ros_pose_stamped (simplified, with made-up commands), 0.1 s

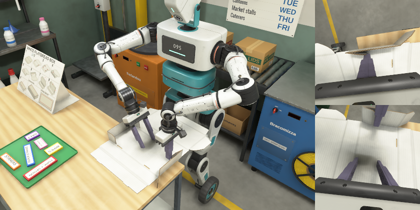R 433 52 839, 2 52 -86, 100 -3 0, 65. L 452 204 859, -1 0 -100, 100 -2 -1, 0. Base. Camera 1119 747 1784, -60 -54 -59, -66 75 -2
right_pose: {position: {x: 0.4333, y: 0.0523, z: 0.8390}, orientation: {x: -0.691, y: -0.671, z: -0.193, w: 0.187}}
right_gripper: {position: 0.0649}
left_pose: {position: {x: 0.4521, y: 0.2044, z: 0.8590}, orientation: {x: -0.715, y: -0.699, z: 0.001, w: 0.003}}
left_gripper: {position: 0.0000}
base: {forward: 0.0000, left: 0.0000, turn_left: 0.000}

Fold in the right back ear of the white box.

right_pose: {position: {x: 0.4295, y: 0.0484, z: 0.8221}, orientation: {x: -0.694, y: -0.674, z: -0.177, w: 0.183}}
right_gripper: {position: 0.0658}
left_pose: {position: {x: 0.4751, y: 0.2004, z: 0.8810}, orientation: {x: -0.715, y: -0.699, z: 0.001, w: 0.003}}
base: {forward: -0.0001, left: 0.0000, turn_left: 0.000}
